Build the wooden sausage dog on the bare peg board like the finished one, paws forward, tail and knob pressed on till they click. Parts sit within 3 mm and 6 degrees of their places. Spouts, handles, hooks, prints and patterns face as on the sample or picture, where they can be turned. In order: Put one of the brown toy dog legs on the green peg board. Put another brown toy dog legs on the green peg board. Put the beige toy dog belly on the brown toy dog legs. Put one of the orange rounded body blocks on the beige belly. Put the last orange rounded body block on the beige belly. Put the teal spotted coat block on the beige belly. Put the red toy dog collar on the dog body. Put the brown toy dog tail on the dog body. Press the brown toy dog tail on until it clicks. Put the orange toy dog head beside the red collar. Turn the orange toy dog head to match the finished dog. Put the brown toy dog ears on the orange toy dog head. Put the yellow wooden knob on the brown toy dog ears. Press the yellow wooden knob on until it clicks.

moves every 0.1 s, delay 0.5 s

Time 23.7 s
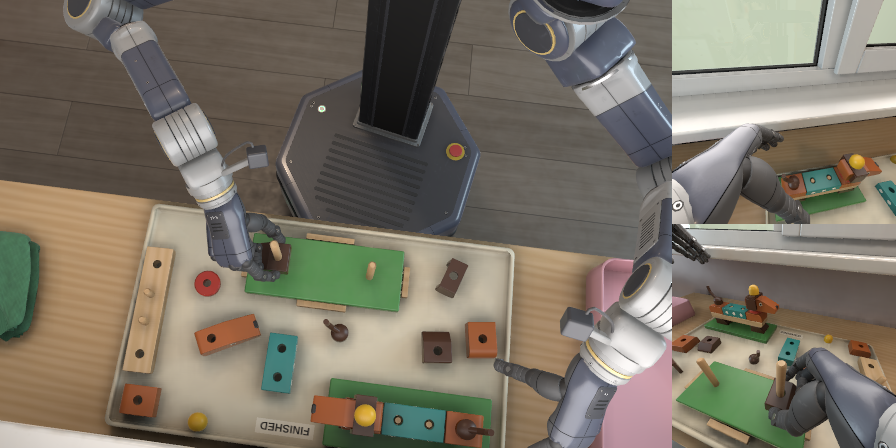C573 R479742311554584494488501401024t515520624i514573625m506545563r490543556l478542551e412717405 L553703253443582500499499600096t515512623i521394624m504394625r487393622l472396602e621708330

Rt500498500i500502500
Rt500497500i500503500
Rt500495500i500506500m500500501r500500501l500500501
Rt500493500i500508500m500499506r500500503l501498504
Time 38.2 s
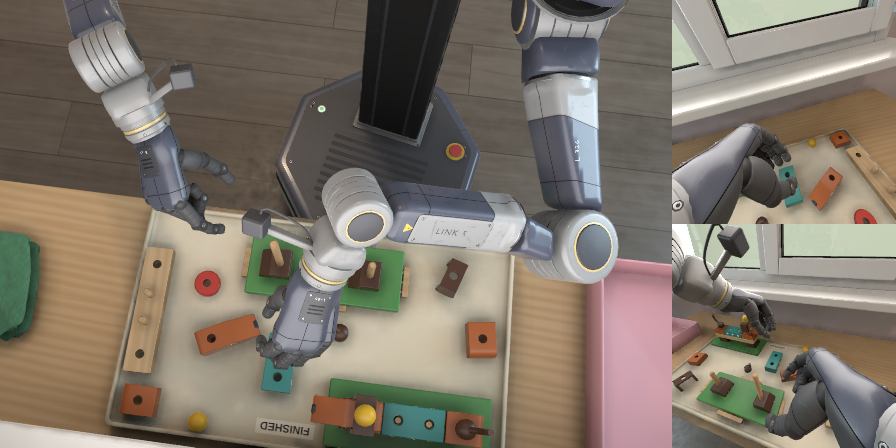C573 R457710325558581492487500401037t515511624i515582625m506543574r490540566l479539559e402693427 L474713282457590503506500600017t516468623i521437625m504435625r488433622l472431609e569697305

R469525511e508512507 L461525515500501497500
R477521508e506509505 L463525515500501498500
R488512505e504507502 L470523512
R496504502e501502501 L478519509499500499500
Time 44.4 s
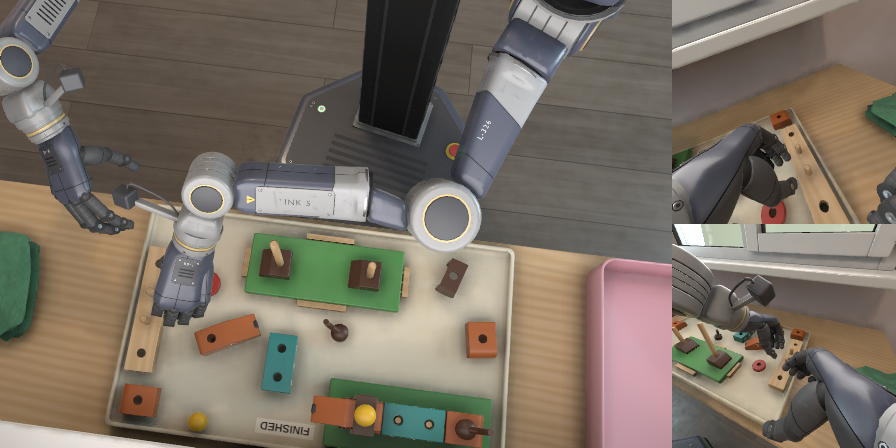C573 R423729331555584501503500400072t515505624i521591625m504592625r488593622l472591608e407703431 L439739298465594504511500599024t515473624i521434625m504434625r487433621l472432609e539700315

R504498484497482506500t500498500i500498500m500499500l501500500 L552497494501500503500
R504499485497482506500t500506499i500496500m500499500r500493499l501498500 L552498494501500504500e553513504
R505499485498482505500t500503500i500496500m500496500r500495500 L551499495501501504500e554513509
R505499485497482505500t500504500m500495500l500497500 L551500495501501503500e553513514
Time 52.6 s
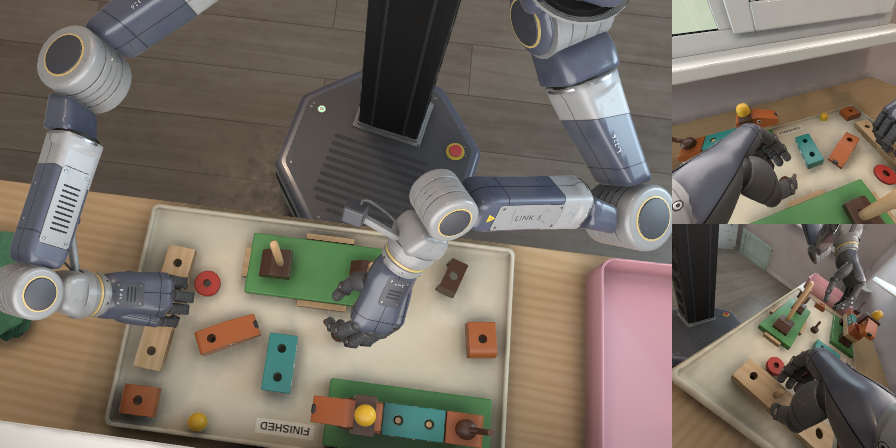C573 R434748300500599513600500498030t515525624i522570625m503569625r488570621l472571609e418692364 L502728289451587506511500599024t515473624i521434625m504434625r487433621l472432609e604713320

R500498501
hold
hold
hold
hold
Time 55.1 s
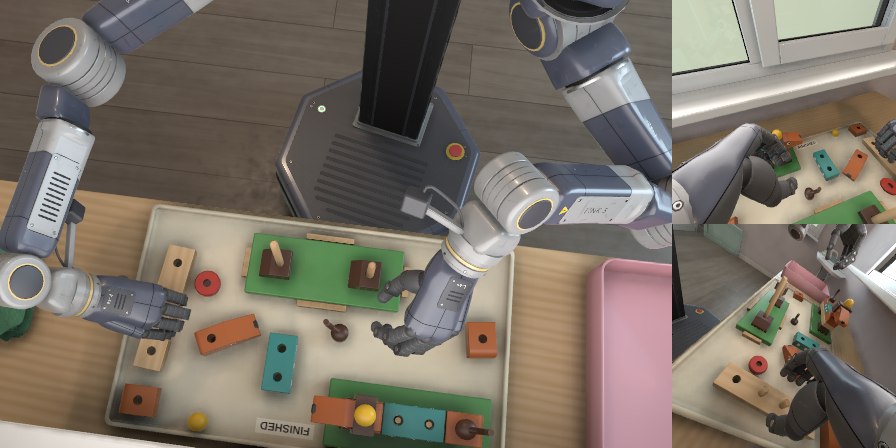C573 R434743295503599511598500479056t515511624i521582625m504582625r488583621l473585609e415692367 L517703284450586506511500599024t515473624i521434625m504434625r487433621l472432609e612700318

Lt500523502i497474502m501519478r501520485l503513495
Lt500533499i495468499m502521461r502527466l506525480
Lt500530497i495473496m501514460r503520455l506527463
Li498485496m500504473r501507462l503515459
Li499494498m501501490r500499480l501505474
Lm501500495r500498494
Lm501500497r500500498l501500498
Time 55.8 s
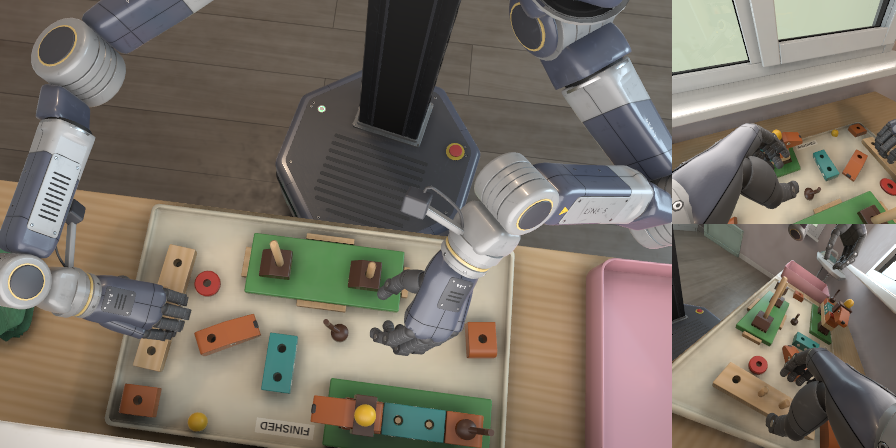C573 R434743295503599511598500479056t515511624i521582625m504582625r488583621l473585609e415692367 L517704284450586506511500599041t515488626i519415628m505448611r488447612l474440606e612700318

Lr500500498l501500498
hold
Ll500500498
hold
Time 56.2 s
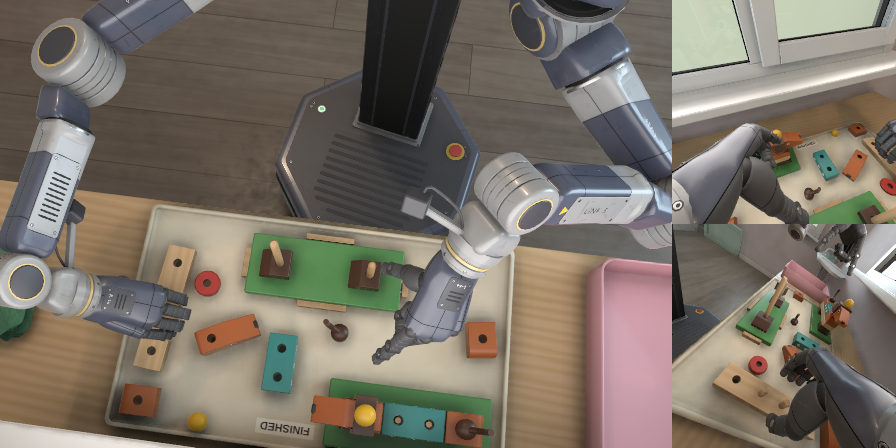C573 R434743295503599511598500479056t515511624i521582625m504582625r488583621l473585609e415692367 L517704284450586506511500599070t515511623i516395624m506457577r490460568l479462564e612700318

hold
Ll500499499
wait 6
R501508502 L507503499500505500500t501487502i500512502
R501516503 L514508497500510500500t501483502i500517502
R501519504500500501500e501506501 L518512496500514501500t500485501i500515501
R501518504 L519514496501517501500t500489500i500511500
R501515503 L520514496501518501500t499500500i500501500
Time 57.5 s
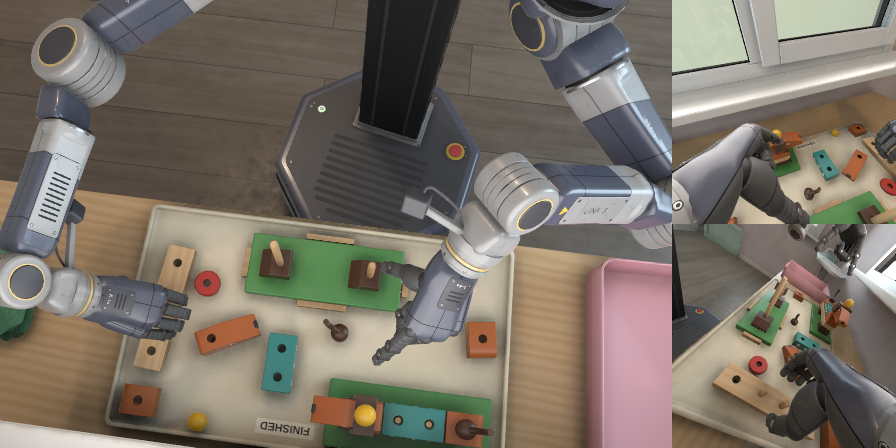C573 R434743295503599511598500479056t515511624i521582625m504582625r488583621l473585609e415692367 L517704284450586506511500599071t515512623i515394624m507457574r490460566l479461560e612700318

R500511502t500506500i500496500m500496500r500496500l500496500 L520514496500519501500t500491500i500509500m500500499r500500499l500500499
R500506501i500495500m500495500r500495500l500495500 L520514495500519502500t500497500i500502500m499500500r501500500l501500500e505508512
R500503501t500506500i500495500r500495500l500495500 L520514495500519501500t500498500i500503500r500500501l501500500
Rt500504500i500495500m500496500r500495500l500495500 L519515496500519501500t500500499i500503500r500500501
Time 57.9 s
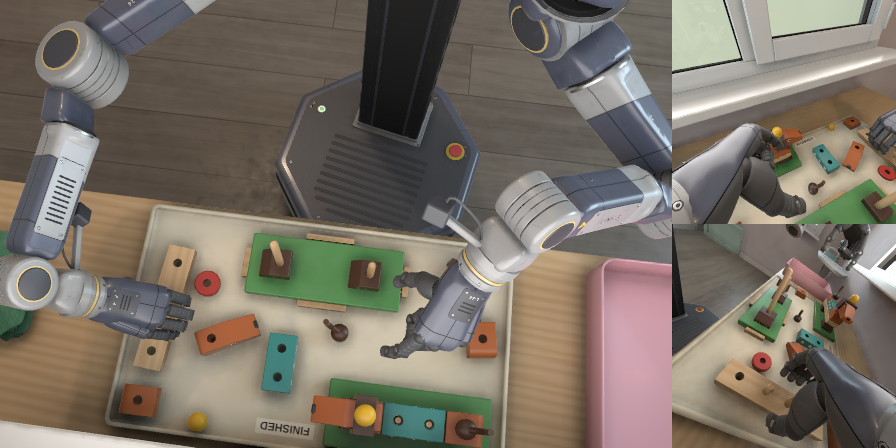C573 R434750296502599511598500479056t515511624i521582625m504582625r488583621l473585609e416695368 L523708283451586514528500596046t515495625i515411626m507457574r490460566l479461560e618707326

Rt500504500i500495500m500496500r500495500l500495500 L519515496500519501500t501489499i501514499m500500498r500500498l500500498
Ri500495500m500496500r500495500l500495500 L519515496500519500500t500499500i500500499m501500500r500500499l499500500
Rt500498500i500501500m500496500r500495500l500495500 L518515497501520500500t500501500
Rt500505500i500498500m499500500r500499500 L518515497501520500500i499492500r500500501l500500501
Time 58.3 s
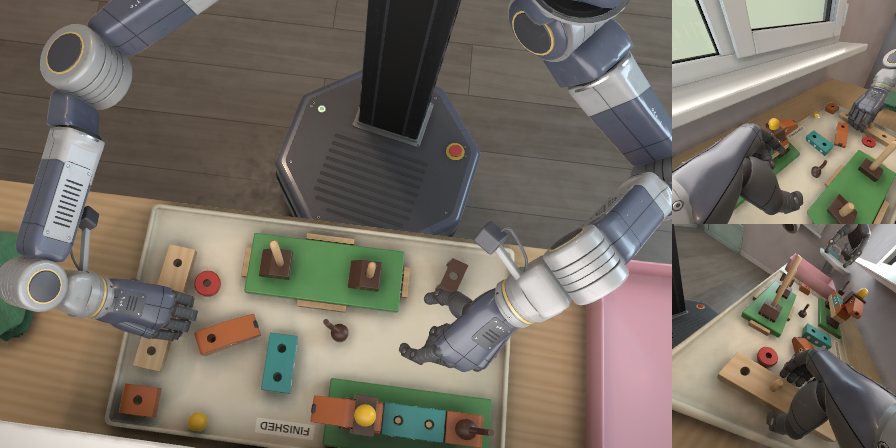C573 R434754296502599511598500479047t515516624i521578625m504578625r488579621l473581609e416696368 L531714281455585529553500585037t515489625i515418626m506457574r490460566l479461559e621711332

R500498502t501517497i500492498m500498499r500499500 L518515497500519501500
R501488502t502529493i499486497m500496499r500497499 L518515497500519501500
R502475501500501500500t502528492i499485497m500493498 L518515497501519500500e492488485
R505462502499503500500t501528492i499483496m500491498l500498500 L517516498501519500500e491487484
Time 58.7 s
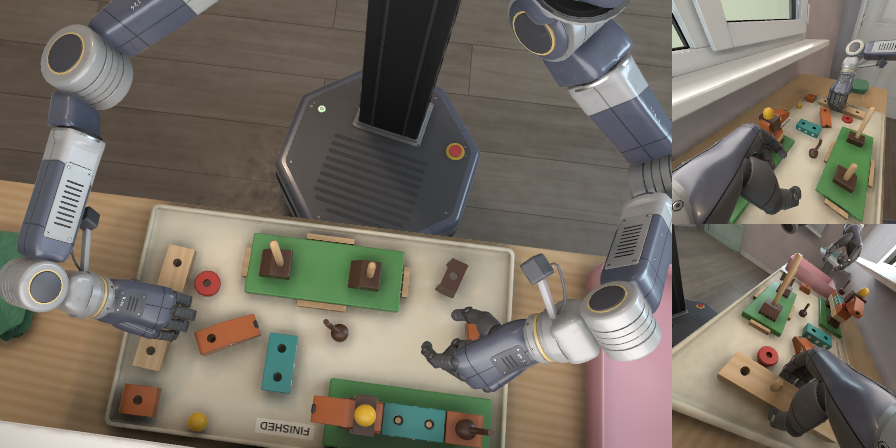C573 R434754296502599511598500479041t515518624i521574626m504574625r488574622l473575609e416696368 L540721279465584541575500566030t515485624i516423625m506457573r490460565l478461559e619712331

R510453503499505500500 L517517498500519500500
R515450504500508500500e489482510 L515517499500518500500
R520451505500512499500e488481511 L514517499501517500500
R524455506500515499500e489485513 L511517501501515499500
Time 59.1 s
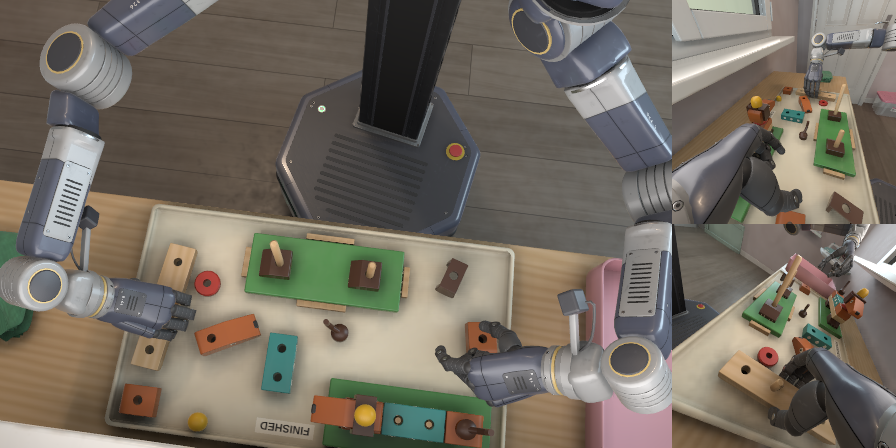C573 R434751296502599511598500479039t516521624i521574625m504574625r487574622l472572609e415695369 L548728277477583551591500541036t515489624i515418625m507457574r490460566l479461560e616709326

R528459507500517500500 L508516503500512499500
R531467507500518500500 L505509502
R532475508500519499500
R533482508500519499500 L500500501500500500500
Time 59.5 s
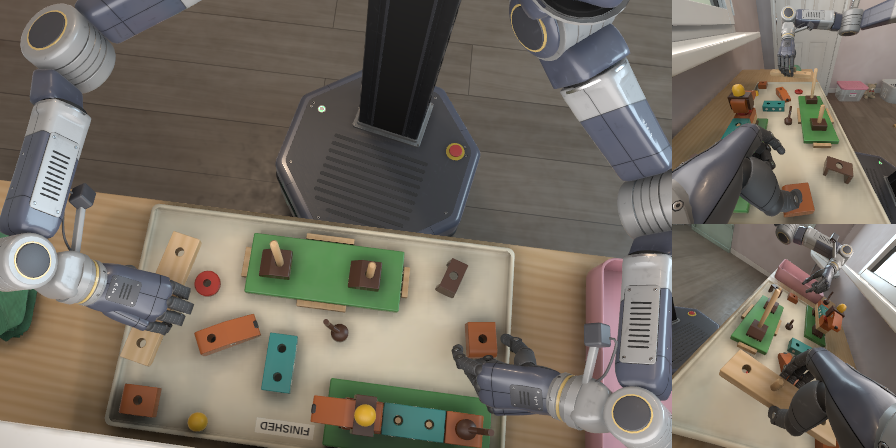C573 R439731297502599510595501469038t516521624i520574625m504574625r487573622l472570609e410687374 L556736277492582557599500514036t515489624i515418625m507457574r490460566l479461560e610705319

R532488507500519499500e496488506
R531493507500519500500
R530496507500519500500
R529498507500518499500t499527492m501492498
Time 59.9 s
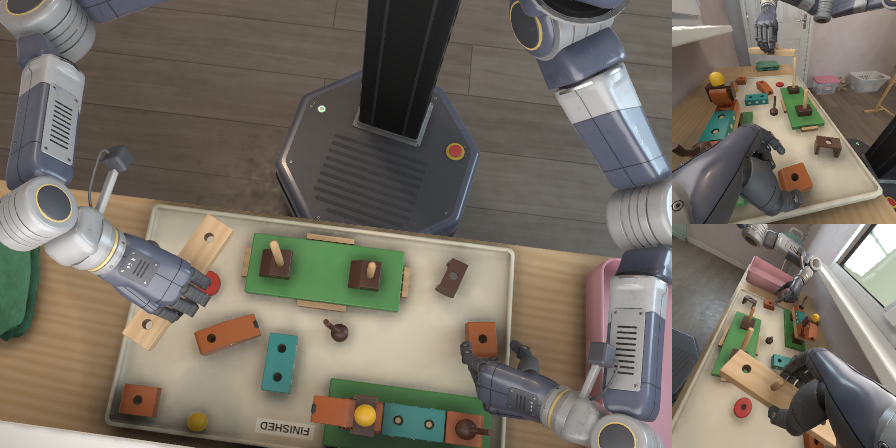C573 R452715300505600509584501446038t516521624i520574625m504574625r487573622l472570609e406683379 L559741277500582558600500500036t515489624i515418625m507457574r490460566l479461560e608704317

R528500507500518499500
R527500506500519499500 L500499501
R526500506500519500500
R525501506500519500500
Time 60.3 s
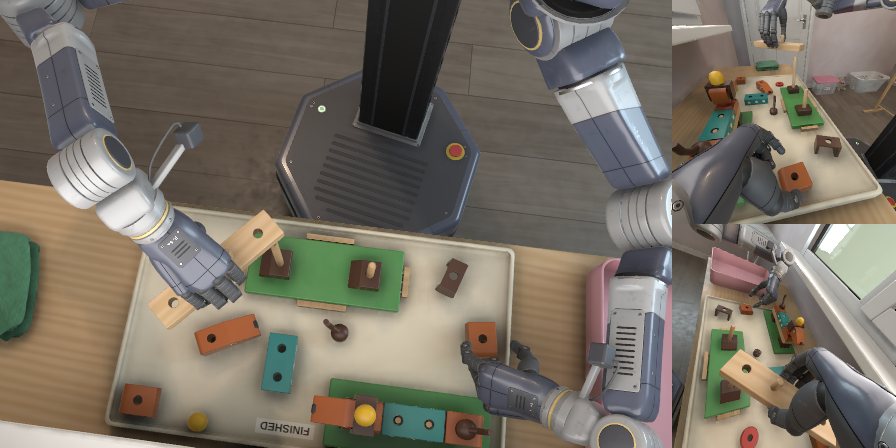C573 R466711302507600507565501424038t516521624i520574625m504574625r487573622l472570609e404677382 L559741277500581558600500500036t515489624i515418625m507457574r490460566l479461560e608705317

R525501506500519499500e511480483
R524501506500519499500
R522502506500519500500
R521503505500518500500
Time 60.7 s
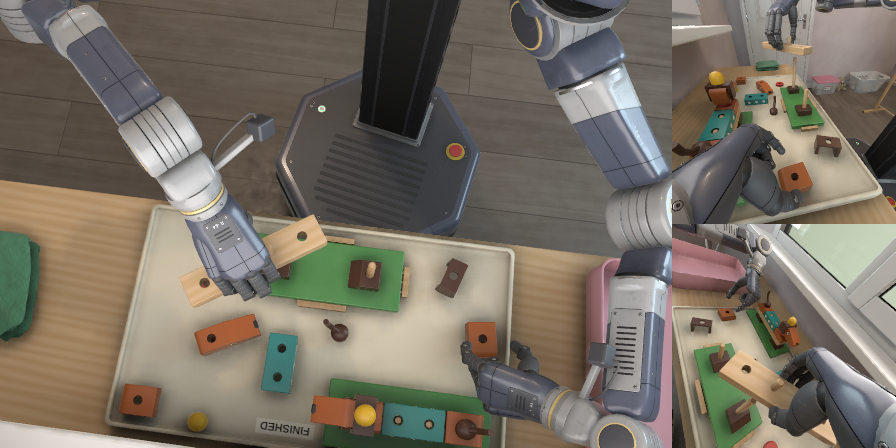C573 R478711304509599504541500409038t515521624i520574625m504574625r487574622l472570609e406670378 L559741277500582558600500500036t515489624i515418625m507457574r490460566l479461560e608705317

R521502505500517500500
R519502505500515500500
R516502504499511500500
R510501503499506500500
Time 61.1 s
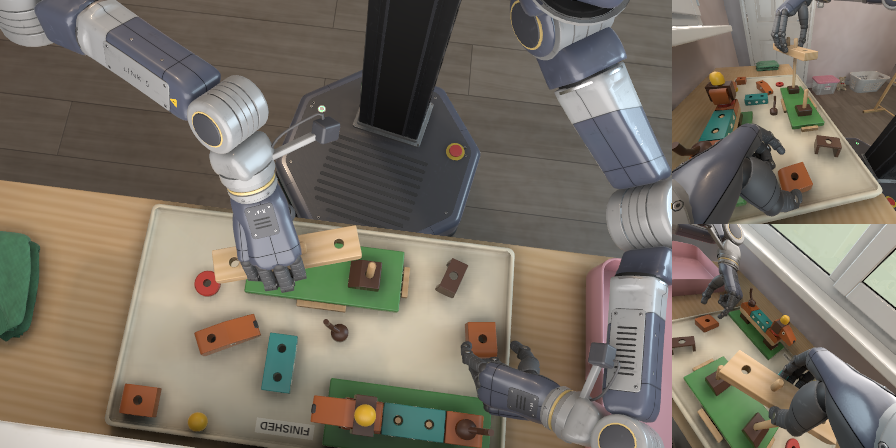C573 R489712307510599502514500401038t515521624i520574625m504574625r487574622l472570609e412662370 L559741277500582558600500500036t515489624i515418625m507457574r490460566l479461560e608704317

Re504496497
hold
hold
hold
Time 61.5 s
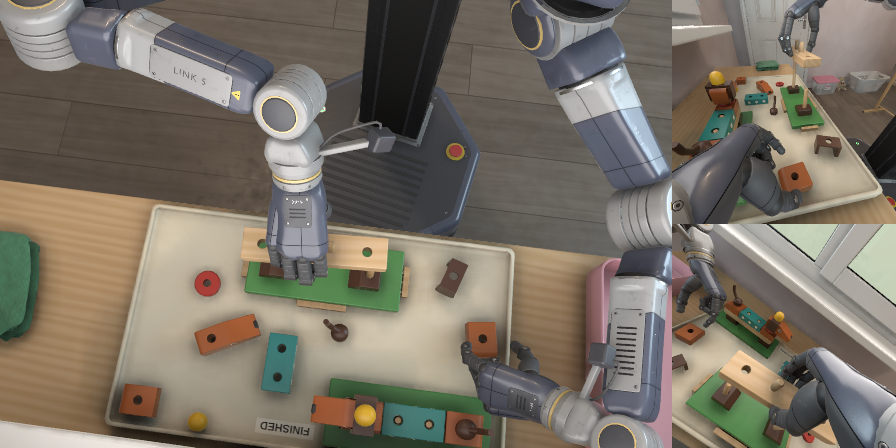C573 R498713308510599499490500400038t515521624i520574625m504574625r487574622l472570609e421659360 L560741277500582558600500500036t515489624i515418625m507457574r490460566l479461560e608704317

hold
hold
R499499501 L499499502
hold
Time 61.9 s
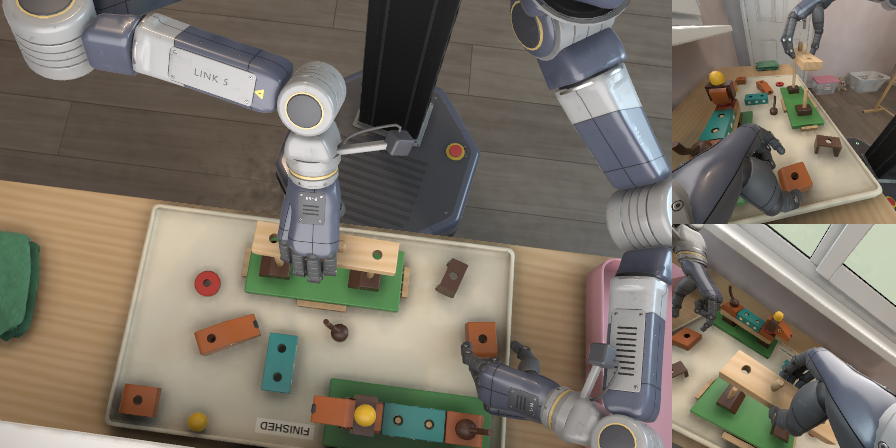C573 R500714308510600498487499401038t515521624i520574625m504574625r487574622l472570609e422658359 L559741277500582558600500500036t515489624i515418625m507457574r490460566l479461560e608705317

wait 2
R499500502
R499500503501498500500
R499501503501497500500
R499503503
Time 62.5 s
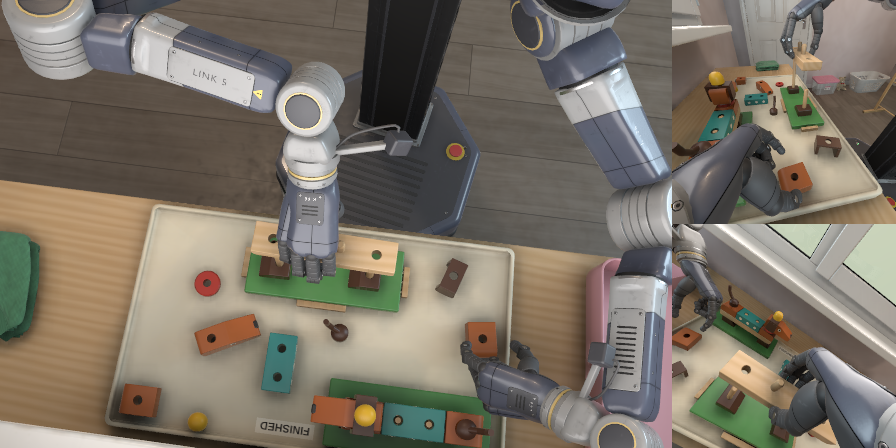C573 R499714308510599498487500401038t515521624i520574625m504574625r487574622l472570609e422658359 L559741277500582558600500500036t515489624i515418625m507457574r490460566l479461560e608705317

R499505502
R499505501
R500505501
R500505502
R500505502
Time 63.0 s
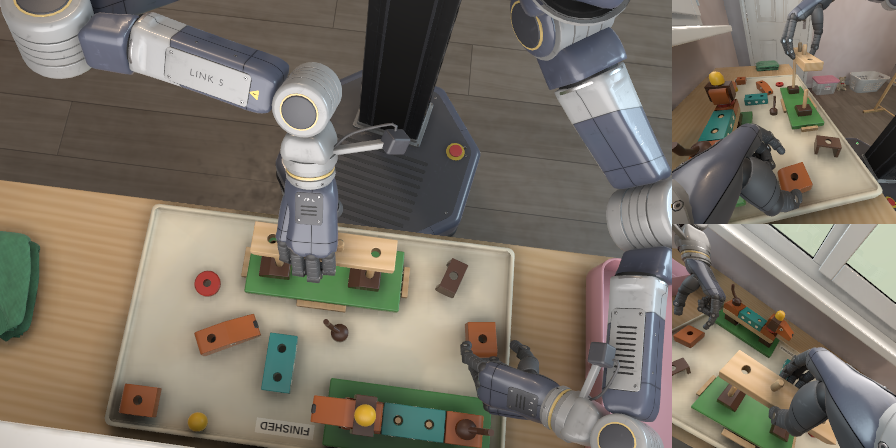C573 R499715309510600500490501401038t515521624i520574625m504574625r487574622l472570609e421659360 L559741277500582558600500500036t515489624i515418625m507457574r490460566l479461560e608705317

R500505501
R500505501
R499505501
R499505502
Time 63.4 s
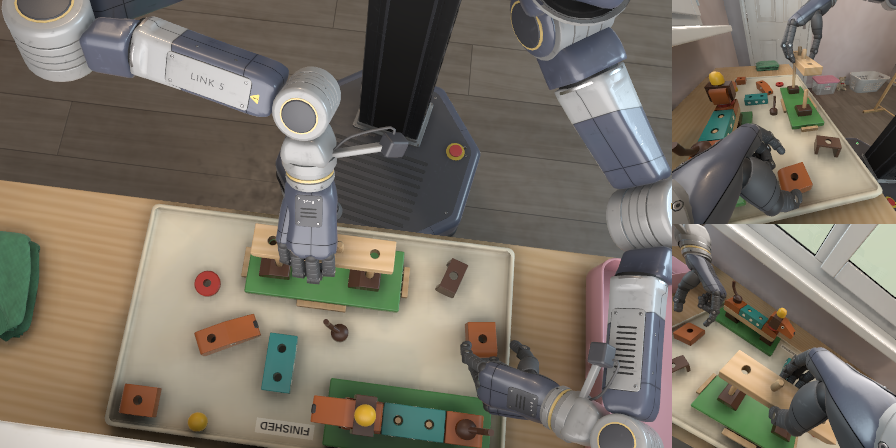C573 R499717309510600500490501401038t515521624i520574625m504574625r487574622l472570609e421660359 L559741277500582558600500500036t515489624i515418625m507457574r490460566l479461560e608705317

R500504502
R500504501
R500505501
R499505501e499501500
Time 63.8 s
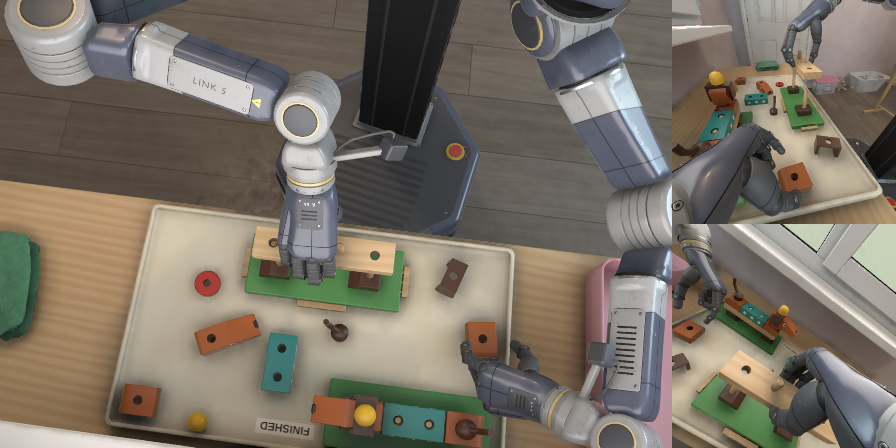C573 R499720309510600500490501401038t515521624i520574625m504574625r487574622l472570609e421662359 L559741277500582558600500500036t515489624i515418625m507457574r490460566l479461560e608705317

R499505501e499501500
R499505501e499502500
R500505502
R500504501
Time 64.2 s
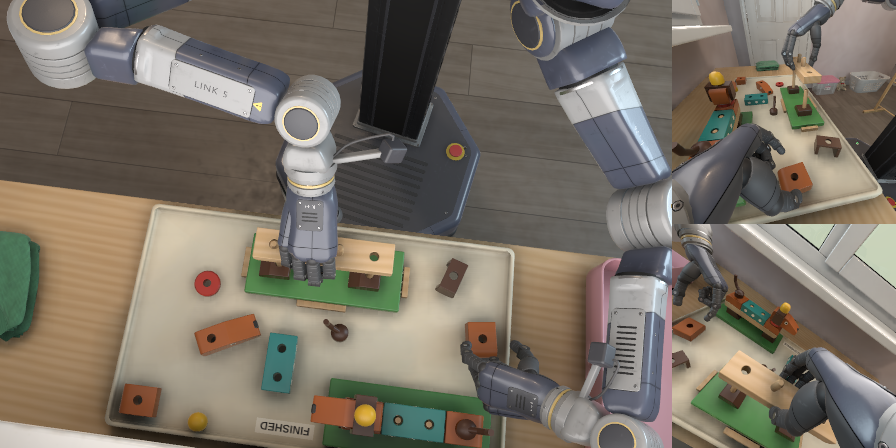C573 R499722309510600500490501401038t515521624i520574625m504574625r487574622l472570609e421663358 L559741277500582558600500500036t515489624i515418625m507457574r490460566l479461560e608705317

R500504501
R499505501
R500505502
R500505501i501484497
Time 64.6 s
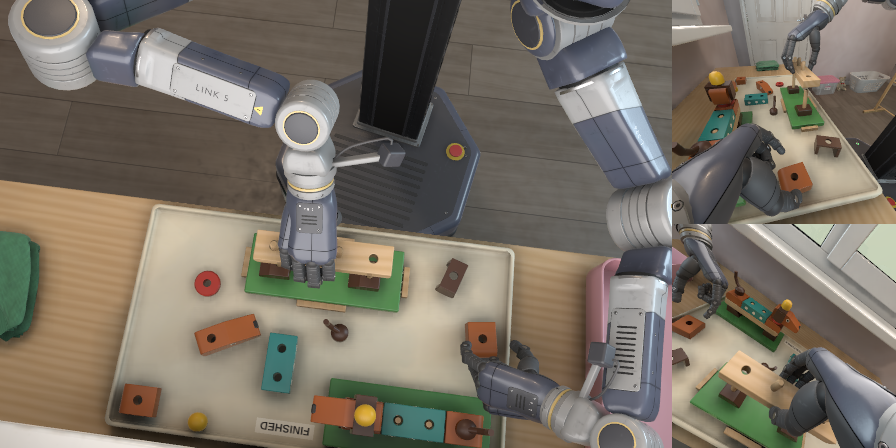C573 R499725309510600500490501401038t515521624i520574625m504574625r487574622l472570609e421664358 L559741277500582558600500500036t515489624i515418625m507457574r490460566l479461560e608705317

R499505501
R499505501
R499504501
R500504501
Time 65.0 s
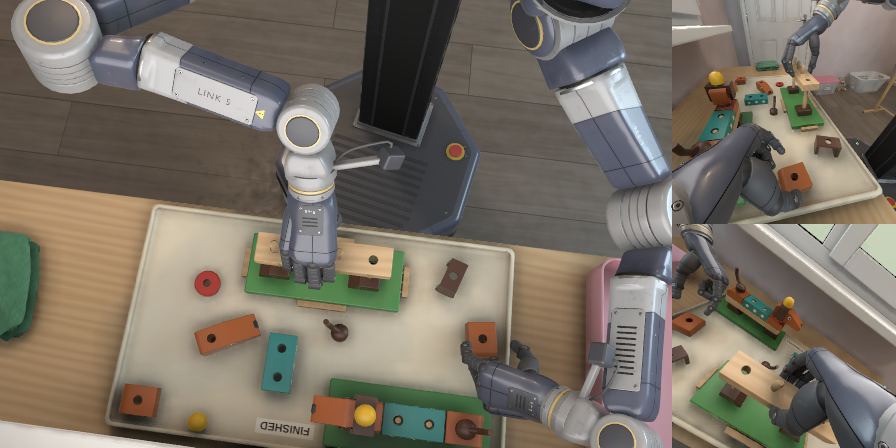C573 R499727309510600500490501401038t514521624i520574625m504574625r487574622l472570609e421666358 L559741277500582558600500500036t515489624i515418625m507457574r490460566l479461560e608705317

R500503502
hold
hold
hold
